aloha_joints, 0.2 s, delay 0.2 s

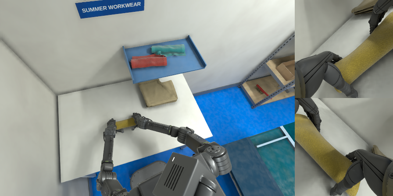R joints 31 10 -60 67 2 -52 62, 543 -17 13, 0 8 -100, 100 0 0, 81, tips 13 -10 103, 18 89 104, 3 90 105, -11 90 102, -24 88 86. L joints 22 17 -33 69 20 -44 14, 566 146 14, -1 -5 -100, -98 21 0, 81, tips 13 11 103, 17 -89 104, 3 -89 106, -11 -90 102, -24 -88 86. Torso joints 870. Base. Camera 151 126 1214, 40 -24 -88, -42 -91 6
[0.389, 0.292, -0.572, 1.197, 0.350, -0.762, 0.253, 1.00, 0.013, 0.011, 0.103, 0.017, -0.089, 0.104, 0.003, -0.089, 0.106, -0.011, -0.090, 0.102, -0.024, -0.088, 0.086, 0.546, 0.174, -1.049, 1.164, 0.035, -0.902, 1.088, 1.00, 0.013, -0.010, 0.103, 0.018, 0.089, 0.104, 0.003, 0.090, 0.105, -0.011, 0.090, 0.102, -0.024, 0.088, 0.086, 0.870, 0.000, 0.000, 0.000]

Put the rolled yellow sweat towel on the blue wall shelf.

[0.389, 0.292, -0.572, 1.197, 0.350, -0.762, 0.253, 0.85, 0.013, -0.001, 0.105, 0.017, -0.079, 0.106, 0.003, -0.083, 0.106, -0.011, -0.083, 0.103, -0.024, -0.084, 0.088, 0.546, 0.174, -1.049, 1.164, 0.035, -0.902, 1.088, 0.81, 0.013, 0.003, 0.104, 0.018, 0.078, 0.105, 0.003, 0.080, 0.105, -0.011, 0.080, 0.102, -0.024, 0.084, 0.088, 0.870, 0.000, 0.000, 0.000]
